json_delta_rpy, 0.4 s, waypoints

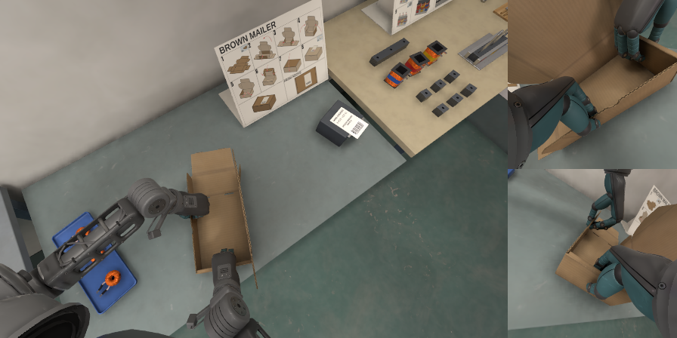R 167 100 826, -3 -2 -100, 81 59 -3, 4, tips 16 42 122, 21 60 124, 4 62 123, -12 62 120. L 267 252 839, -11 18 -98, -58 79 20, 0, tips 15 -30 123, 20 -42 122, 4 -43 123, -12 -43 120. Base. Head 26 69. Camera 211 24 1618, 33 16 -93, 44 -90 0

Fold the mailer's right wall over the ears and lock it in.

{"right": {"position": {"x": 0.3, "y": 1.4, "z": -5.1}, "rotation": {"roll": -1.5, "pitch": 1.2, "yaw": 0.0}, "grip": 0.00, "thumb": {"thumb_x": 3.0, "thumb_y": 23.9, "thumb_z": -12.0}, "index": {"index_x": -1.0, "index_y": -12.1, "index_z": -4.6}, "middle": {"middle_x": 0.1, "middle_y": -3.2, "middle_z": -0.8}, "ring": {"ring_x": 0.0, "ring_y": -1.5, "ring_z": -0.1}}, "left": {"position": {"x": -4.7, "y": 2.1, "z": -9.5}, "rotation": {"roll": -0.1, "pitch": 0.9, "yaw": -0.1}, "thumb": {"thumb_x": 4.1, "thumb_y": -30.3, "thumb_z": -11.5}, "index": {"index_x": -0.7, "index_y": 10.7, "index_z": -5.6}, "middle": {"middle_x": 1.3, "middle_y": 4.5, "middle_z": -2.6}, "ring": {"ring_x": 0.1, "ring_y": 0.5, "ring_z": -0.2}}, "base": {"forward": 0.1, "left": -0.1, "turn_left": 0.0}, "head": {"pan": -0.3, "tilt": 0.0}}
